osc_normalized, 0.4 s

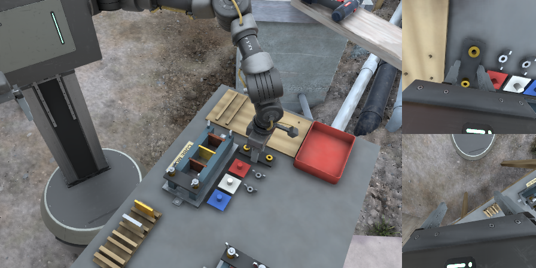R 362 -137 1138, 0 0 -100, 0 100 0, 110. L 588 473 863, 0 0 -100, 46 -89 0, 39. Base. Camera 1036 -24 1716, -54 35 -76, 53 85 1

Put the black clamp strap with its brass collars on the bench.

[0.000, 0.000, 0.000, 0.000, 0.000, 0.000, -1.00, -0.005, 0.001, -0.030, 0.003, 0.002, 0.000, -0.03, 0.000, 0.000, 0.000]
